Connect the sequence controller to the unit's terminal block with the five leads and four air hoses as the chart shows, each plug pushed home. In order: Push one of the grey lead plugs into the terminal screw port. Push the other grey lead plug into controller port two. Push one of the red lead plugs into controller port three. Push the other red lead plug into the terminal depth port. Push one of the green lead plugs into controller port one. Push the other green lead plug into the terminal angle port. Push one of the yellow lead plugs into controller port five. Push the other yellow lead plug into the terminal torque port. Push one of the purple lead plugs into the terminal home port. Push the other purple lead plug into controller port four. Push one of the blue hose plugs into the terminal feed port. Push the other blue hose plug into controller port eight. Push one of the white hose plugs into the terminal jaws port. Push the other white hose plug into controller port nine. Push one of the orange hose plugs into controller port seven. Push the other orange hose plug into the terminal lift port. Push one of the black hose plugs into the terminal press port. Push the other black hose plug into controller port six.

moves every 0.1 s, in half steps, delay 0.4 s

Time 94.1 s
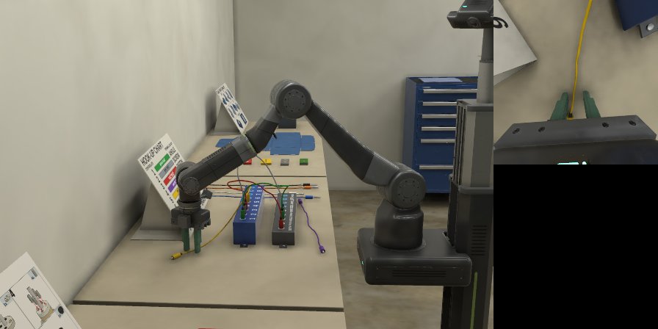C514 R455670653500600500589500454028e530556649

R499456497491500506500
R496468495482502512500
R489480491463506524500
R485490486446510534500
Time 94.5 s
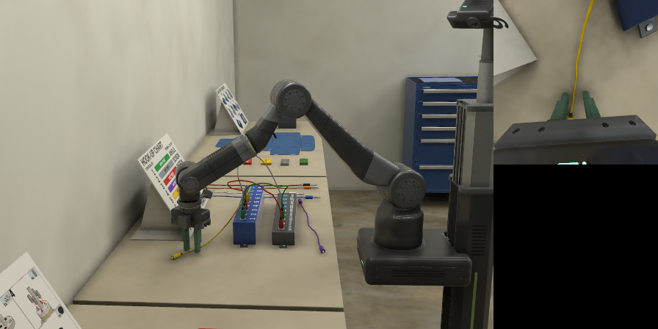C514 R455669653500600500589500454028e530555649

R483492486441520538500
R482490488444526535500
R487492491456524526500
R492496495472516517500
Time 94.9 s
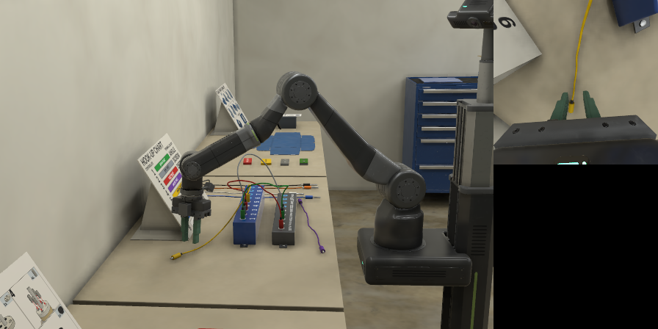C514 R454662652493599490588501453028e535549653

R498496496485508509500
hold
R503498499499500502500
hold
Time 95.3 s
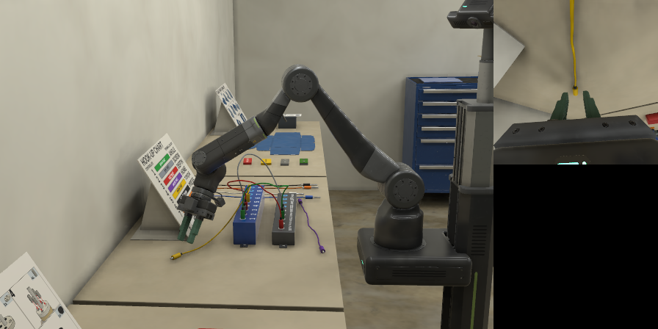C514 R450660649463581455579501438028e537546663

hold
R490512486
R479524474
R476530467
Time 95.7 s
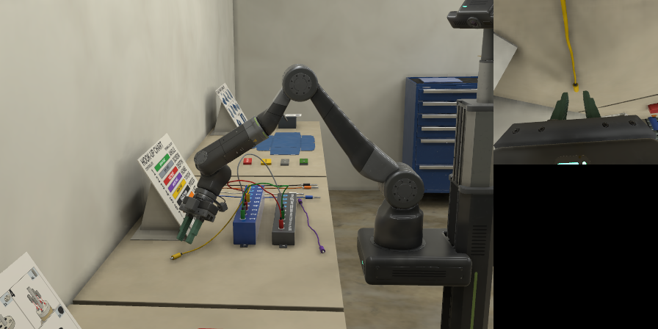C514 R450660648458577451576500436028e537546665

R480526475
R488524485
R496522492
R499514497
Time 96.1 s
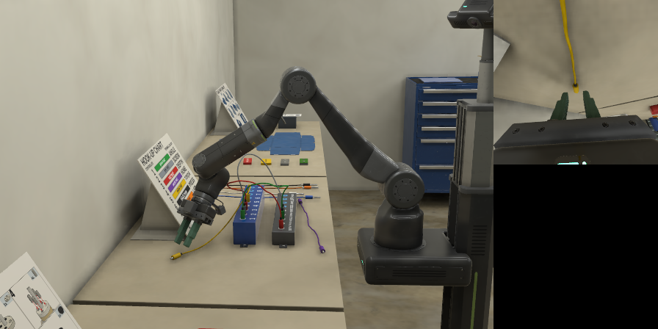C514 R447663646459577451577500436028e535549664

hold
hold
R502500501500500500472
hold
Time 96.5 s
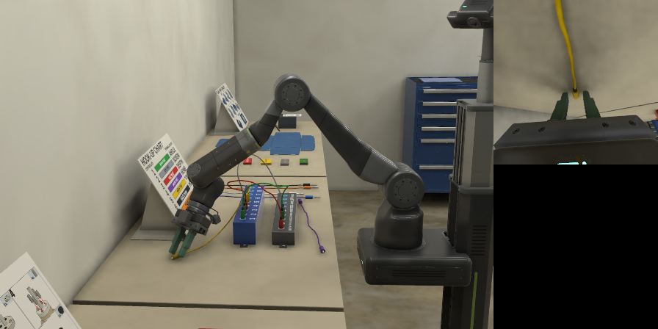C514 R444668642459577451577500436028e531553662

hold
hold
hold
hold
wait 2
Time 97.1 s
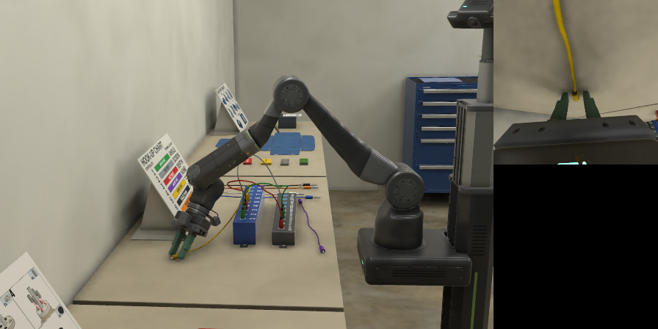C514 R444669642459576451577500436028e530553662

R500474500502498501500
R500448500506494506500
R501422498518476519500
R503414499530456534500
R503408502537442541500
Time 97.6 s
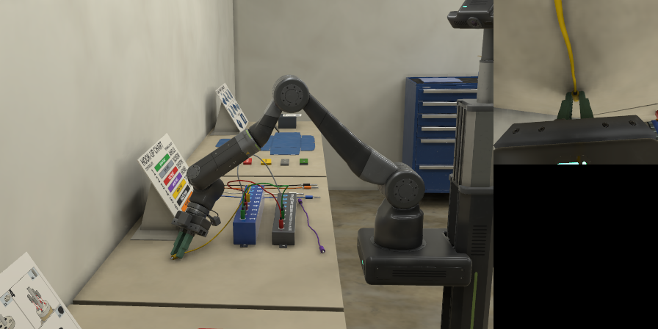C514 R444669642459577451577500436012e530553662

R506408509538436544500
R511408517540434545500
R515410524540432545500
R521412530539432547500
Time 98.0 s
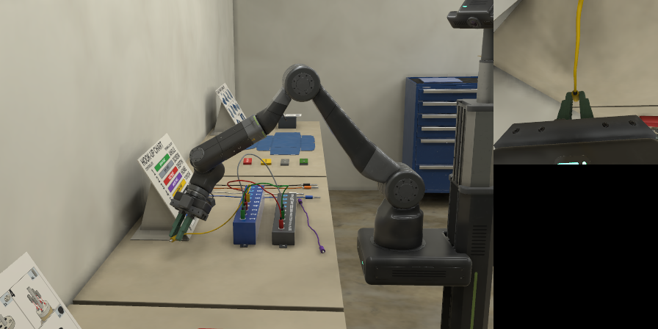C514 R444653642456577453587523456012e538546660

R528412538536432547500
R539412542535434549500
R549410549535434549500
R563414553532436550500
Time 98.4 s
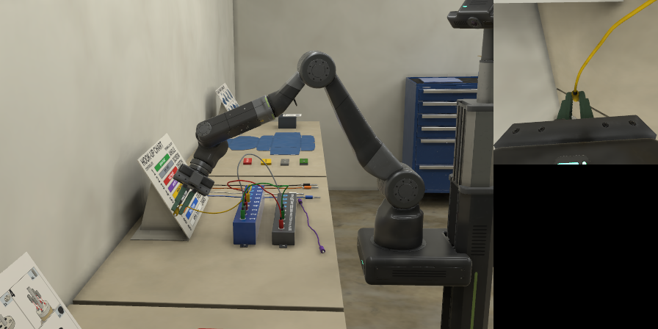C514 R446633646453575453581558512012e549536662

R574418556530440549500
R584424555525446545500
R591430551522452543500
R601440547520460539500
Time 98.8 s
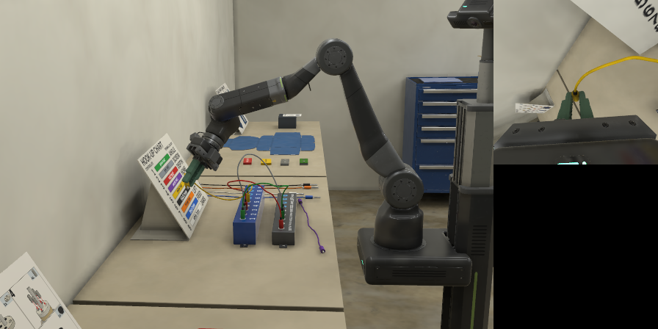C514 R455615655451570448539571559012e562528667

R608450543517466535500
R614462537512470532500
R617472529510476528500
R621486524509482523500
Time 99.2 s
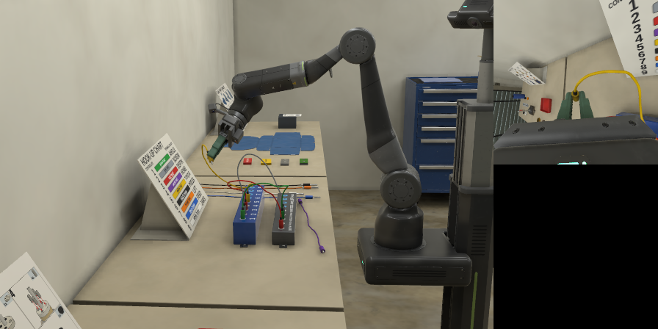C514 R473599667449563442489563577012e580521671

R623502516508488520500
R620522510506496516500
R615542504507502512500
R601564499510508507500
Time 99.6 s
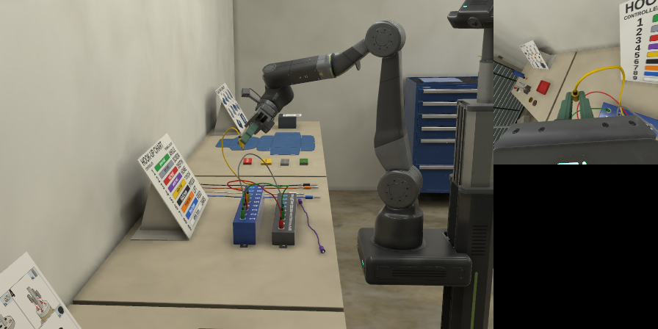C514 R497592674447557437461550578012e599517669

R589584496512512503500
R570602498515518503500
R551614502518522502500
R532622509523526501500
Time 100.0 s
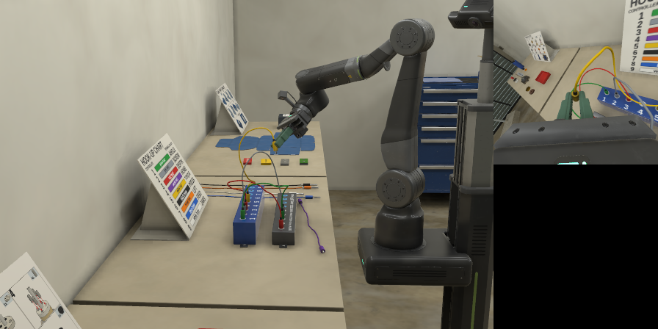C514 R522597677441553439454540579012e615516661

R517624514528526502500
R504616519529524503500
R493606524529522500500
R486586524527516499500
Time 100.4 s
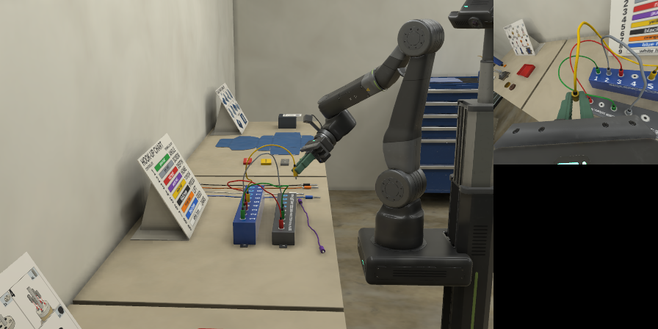C514 R535620677432557454465529589012e620516657

R480564516522508500500
R471540507513502502500
R462524499508500503500
R458514494
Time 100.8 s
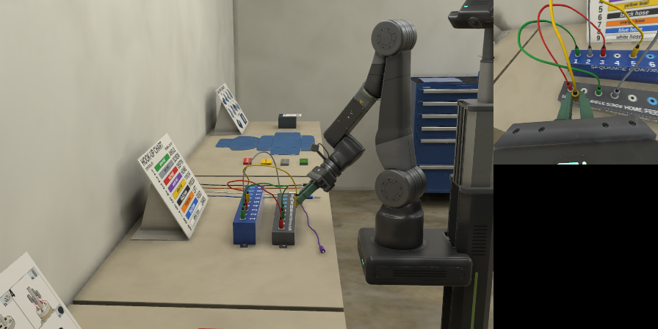C514 R536643681426564479481509598012e605516670

R462512492
R477506495
R492500497
hold
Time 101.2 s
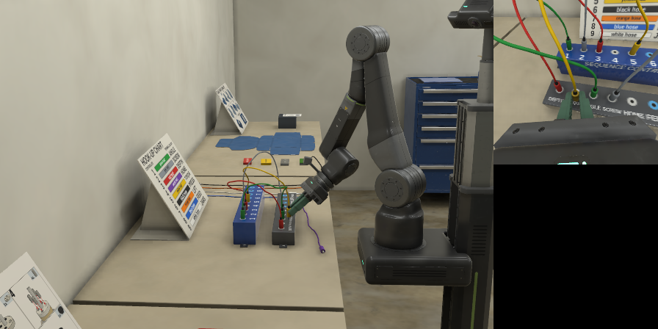C514 R529652682425565487483500599012e589520683

hold
R500500500
hold
hold
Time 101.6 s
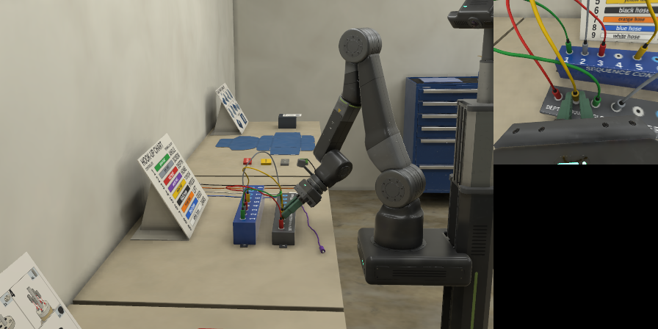C514 R524653682425564487483500599012e584522685

hold
R501500498
R501504498
R498508499503500499500
R498512499
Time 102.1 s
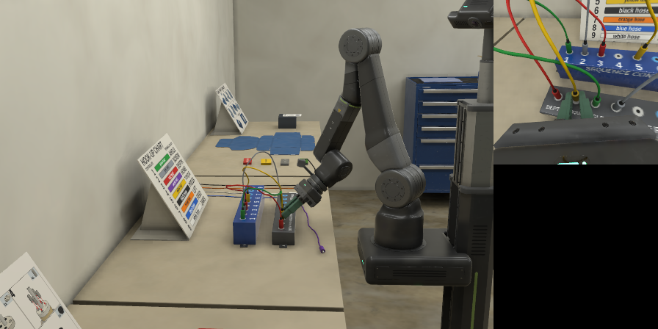C514 R524653682424564487483500599012e584522685

R500514500
R502520501
R502526501
R502522501
R502514501
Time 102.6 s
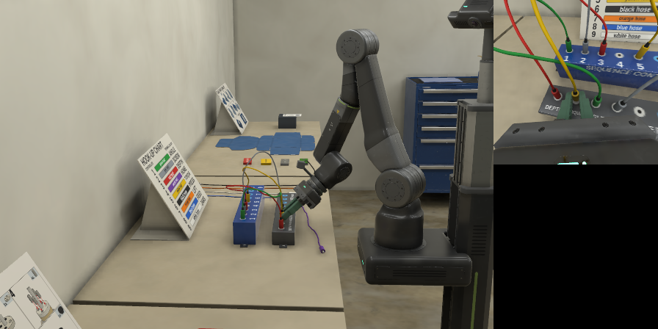C514 R524654681425564487483499598012e581523686

R502506501
R502498501
hold
R502496501
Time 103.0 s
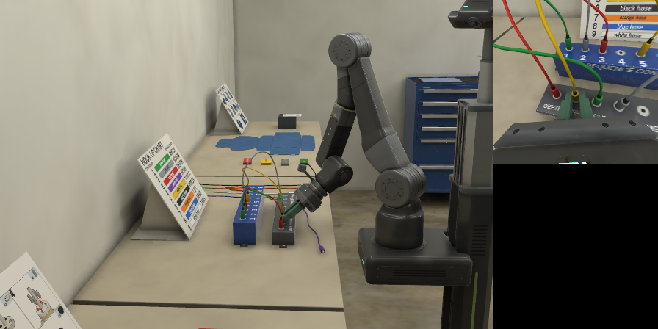C514 R524656681423562487483499598012e577526692

hold
hold
R502496501500500500515
R502496501500500500507
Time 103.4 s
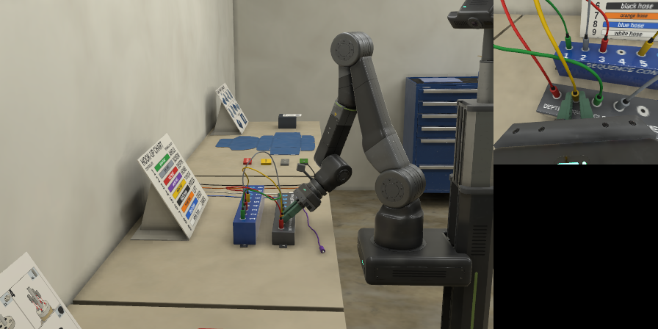C514 R524656681425564487483499598012e579525689

hold
hold
hold
hold
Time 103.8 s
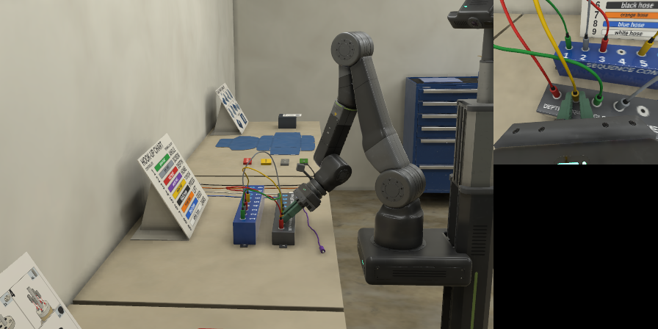C514 R524656681425565487482499598012e579525689

R503498499
R518488502
R536474504
R543456507
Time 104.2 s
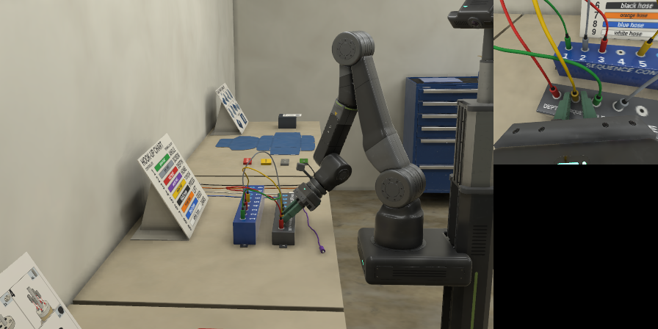C514 R524656682425565487483499598019e579524689

R543444507
R538440504494502498500
R533446498486506493508
R531464489471510483500
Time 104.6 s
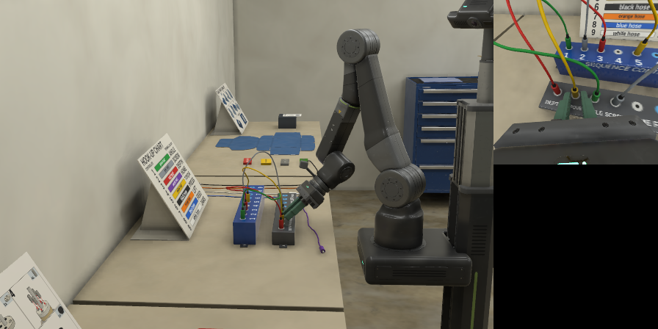C514 R528653682425565487482499598019e585522686

R533482479454512475500
R536494471443514467500
R539498466438516459500
R541500463439520450500
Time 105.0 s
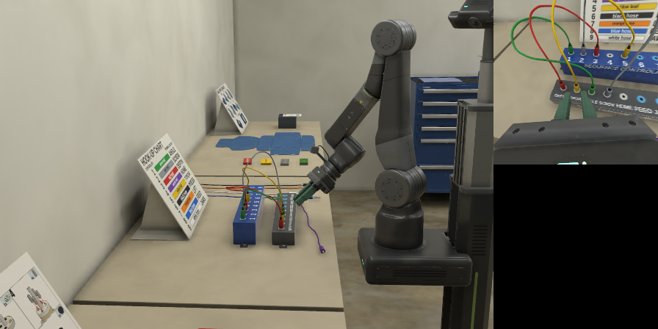C514 R536642683426565485484505599019e607516668

R541506463442524443500
R533516464445530438500
R524524468452536435500
R517532471460538430500
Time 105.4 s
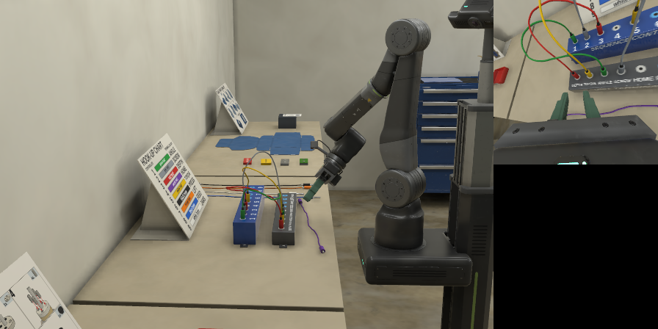C514 R543639678437571468497538592027e613516663

R511536472466540428500
R505542474474544427500
R500544474478546428500
R498546474484546430500
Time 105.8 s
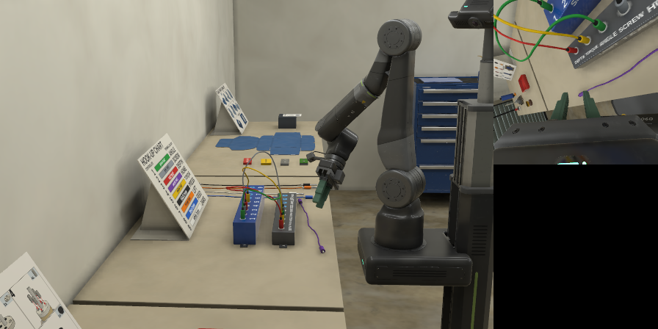C514 R551642670462576447542565563027e606516667

R495544475489542433500
R497540476493532445500
R499534480496524462500
R502520487499514480500
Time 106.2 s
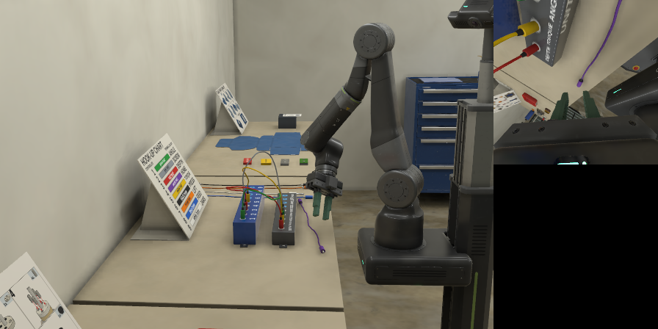C514 R553649665483578439582545534027e589519675

hold
hold
hold
R500510481500496500500
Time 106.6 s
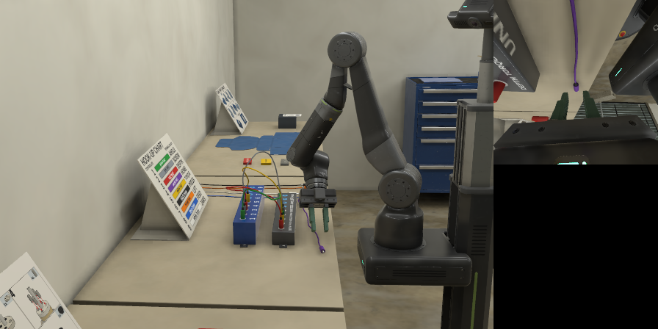C514 R552659660501577436600503505027e572525678

R501522462500494500500
R503528456502494501500
R503528463502496501500
R504526476
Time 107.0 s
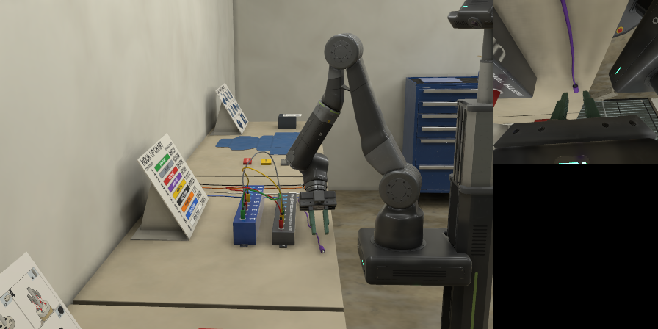C514 R552660659502577436600500503027e571525678

R502524489
R502514497
hold
hold
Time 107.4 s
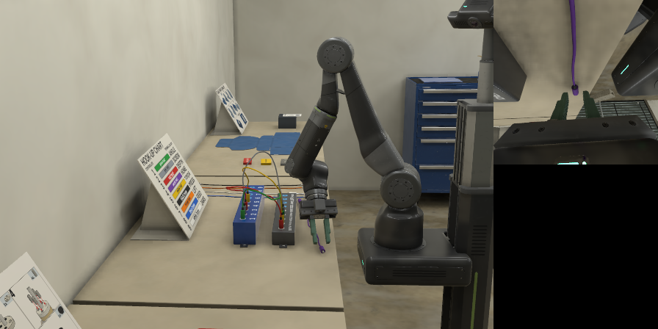C514 R553666651505577436600500507027e563528675

R500500500500498500472
hold
hold
hold
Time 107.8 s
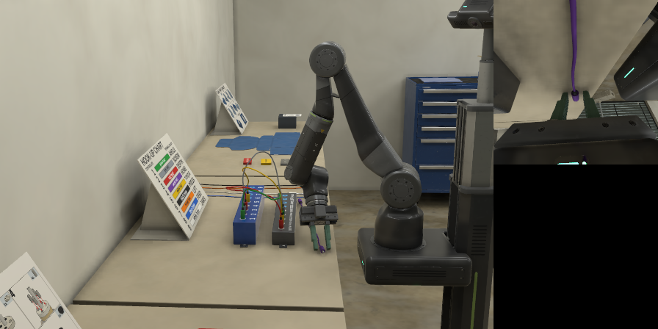C514 R553669650505577436600500507027e559531675

hold
hold
hold
hold
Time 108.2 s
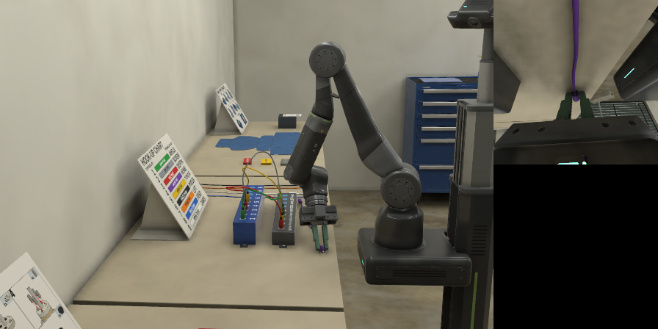C514 R553669650505577436600500508013e558531675

R501474498499500502500
R499448490498500503500
R495430461493500507500
R489424430487500508500
R485414411483500511500
R483408405482500510500
R482402407479498510500
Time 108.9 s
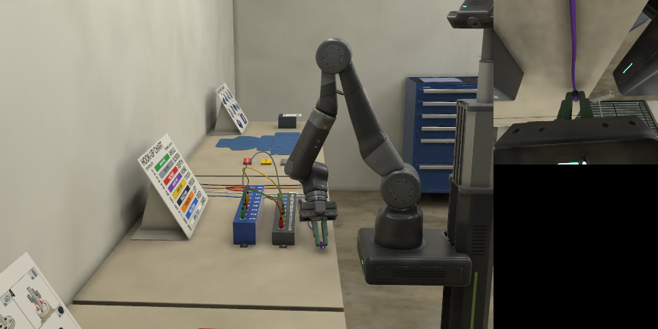C514 R552664649504577436600501508013e566527673

R482400411478494512500
R481396416480492513500
R479394419481490514500
R480390422481488518500
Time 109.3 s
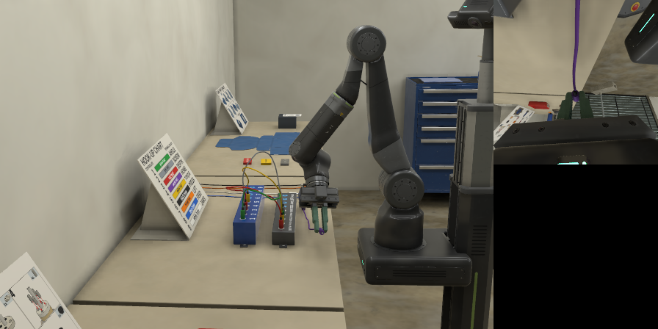C514 R550649634500571430599508507013e587519664

R478390424481486521500
R479388426481482526500
R477386430482480531500
R475386433483478537500
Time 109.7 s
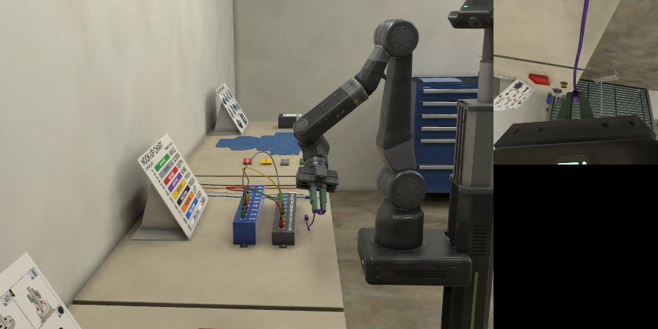C514 R545625614498560420598519511013e606516662

R474386435481476543500
R470386437482470553500
R469390441482466564500
R468406450482466574500
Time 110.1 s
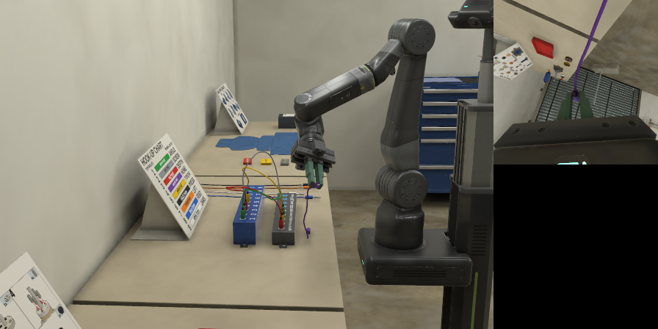C514 R541601598498549413590538520013e616516664

R469426460482466582500
R472450474484466586500
R476474486486468587500
R479498498487470585500
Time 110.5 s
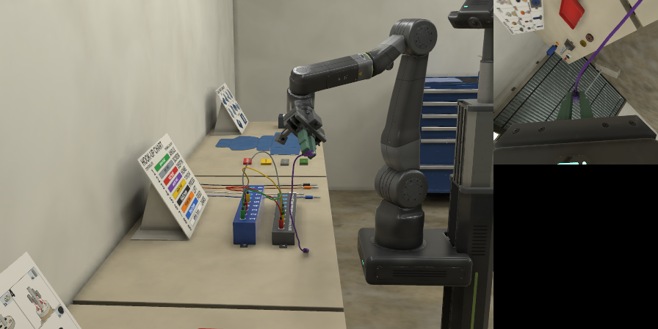C514 R535577584501538407563571530013e616516665

R484516506489472586500
R487536516490474584500
R493550522491476583500
R498564532493478579500
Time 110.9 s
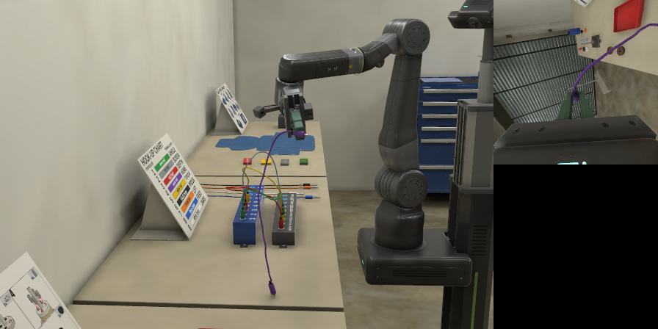C514 R529566578505529404502596529013e610516662

R504574538495478576500
R509584549498480573500
R513594557497484570500
R520600568500488562500
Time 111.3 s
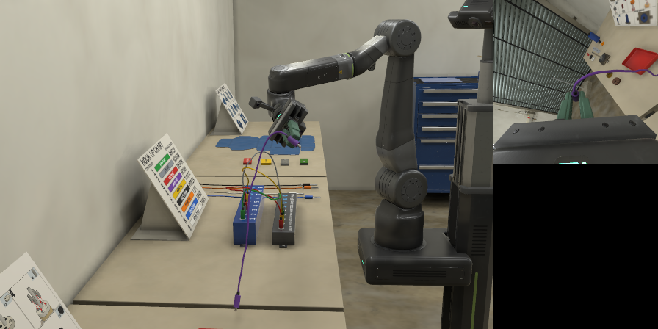C514 R526573580507525403441579516013e604516660

R524600576504490555500
R529594584508494546500
R530588589510500535500
R532580597512506525500
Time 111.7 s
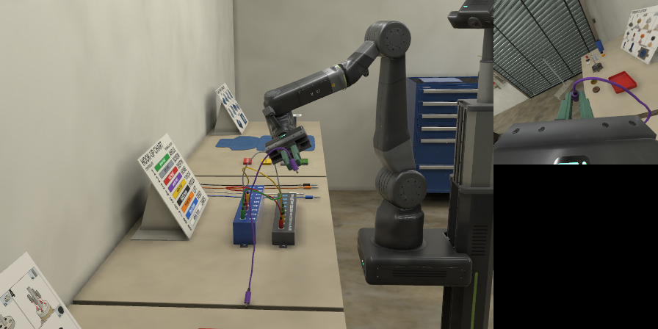C514 R527590590507525403407538503013e597517660

R533574603515510517500
R531566609519516508500
R528560614521522502500
R523552621521530497500
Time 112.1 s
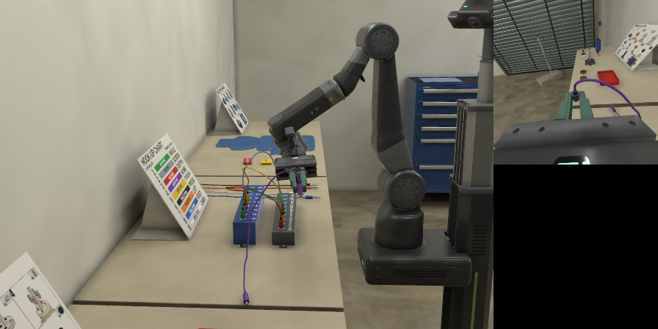C514 R533611608501530405400505500013e590518662

R521546624522536493500
R516540628521540490500
R511536629519546489500
R504532632517550489500
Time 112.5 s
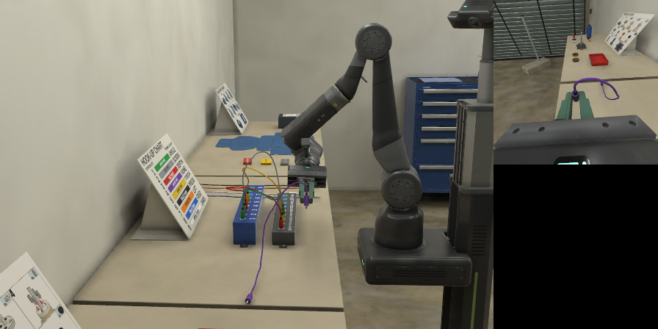C514 R539625631488541410401496512013e590518668

R502532635515554488500
R496532636514556490500
R492530636511558491500
R486530637507558493500
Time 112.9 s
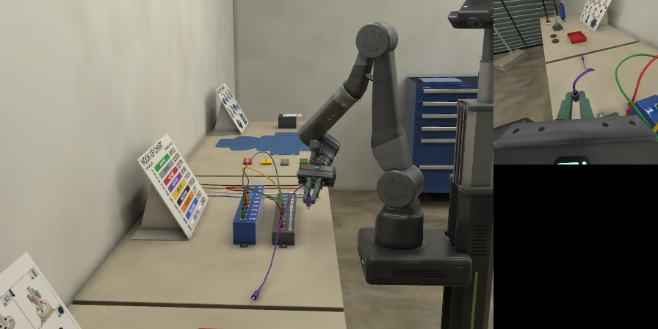C514 R543634657466554423408499539013e594518674

R480532635503556495500
R472536626501552498500
R466538607500544500500
R460532565502528501500
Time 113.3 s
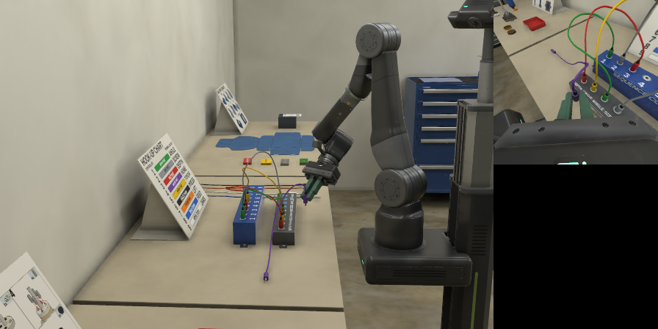C514 R543640686444563446430500572013e596519682

R454524522502514501500
R453516498
R459512490
R475506491
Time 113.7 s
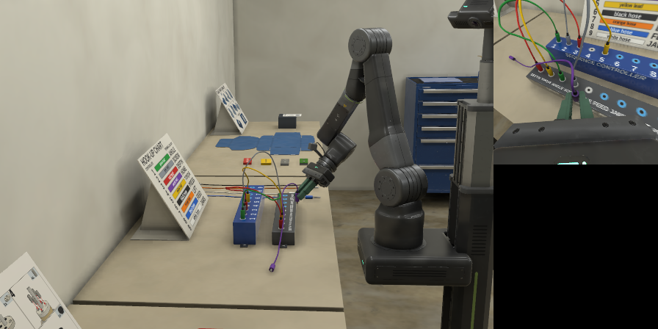C514 R538648711430564469460501592013e592523696

hold
hold
hold
hold
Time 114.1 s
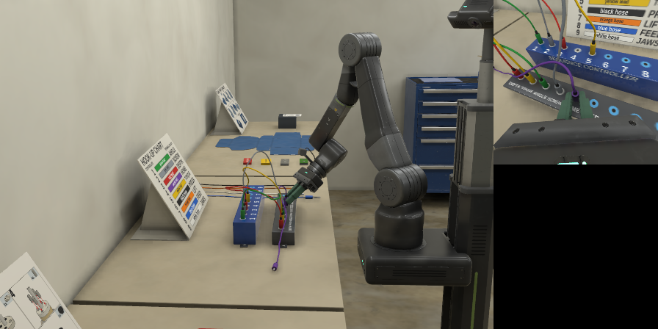C514 R528652713428564473466500594013e586526700

hold
R499506497
R499514497502500501500
R501522498
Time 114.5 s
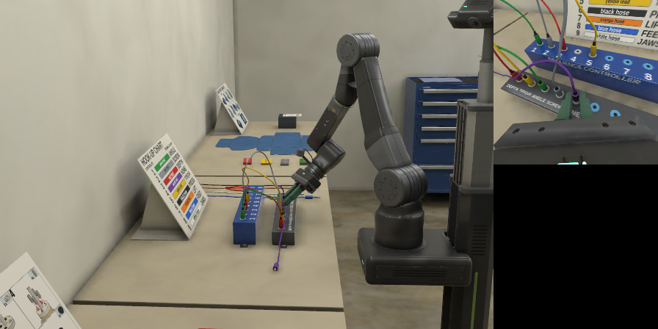C514 R527653713428564474466500594013e585526700

R503526499
R503522499
R501512498
R501504498
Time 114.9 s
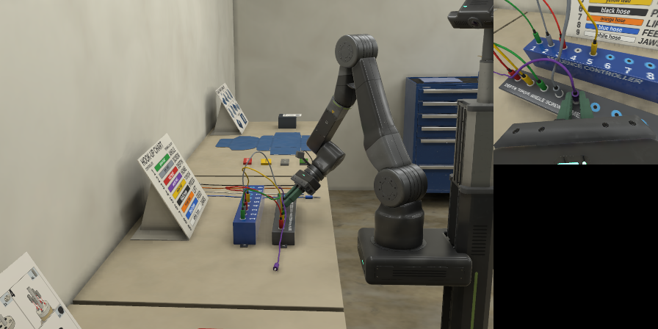C514 R527655713427564474466499594013e584527702

R501496498
R503494499
hold
R503494499
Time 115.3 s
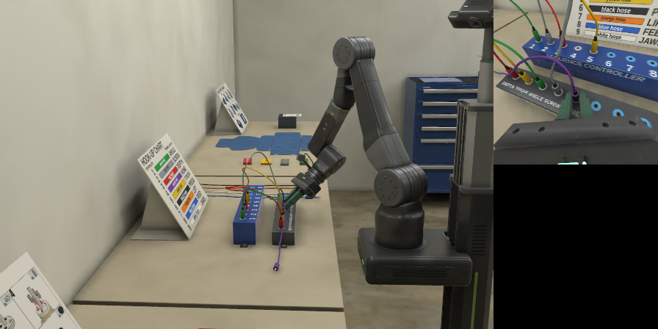C514 R527656713426562474465499594012e582529705

hold
R503494499502500501514
R503494499502500501507
hold
R503494499499500502500
hold
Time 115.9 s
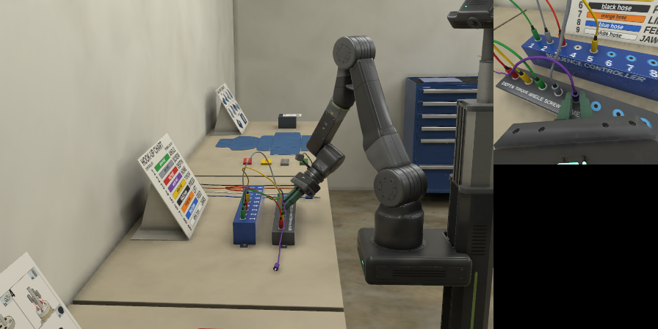C514 R527656713428564474466499594012e583528703

hold
R503498499
R518488505
R534472510
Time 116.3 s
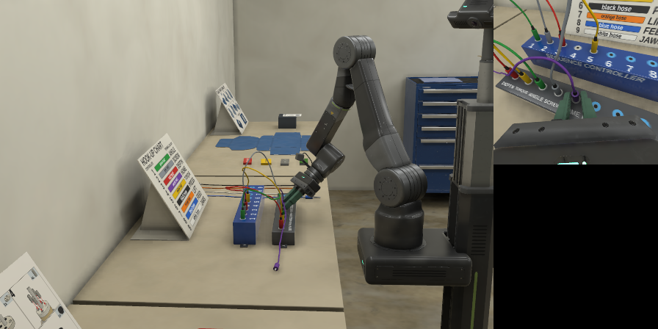C514 R527656713428564474466499594019e583528703

R542452513
R543438511498502499500
R537434495488508492500
R525438473475514484508
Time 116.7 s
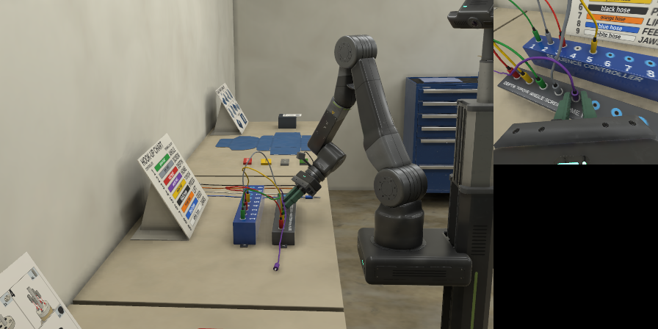C514 R529655714427564474466499594019e585527703

R509458432460520474500
R499482396449524464500
R494496374447522460500
R493498369450520460500
